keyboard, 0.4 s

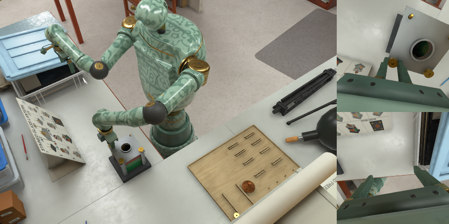R -584 1021 1187, 0 100 0, -66 0 75, 110. L -318 1184 772, 0 100 0, 65 0 -76, 25. Base. Camera 2142, -2 77 64, 100 2 0

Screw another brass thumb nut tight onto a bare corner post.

L> e13 x25
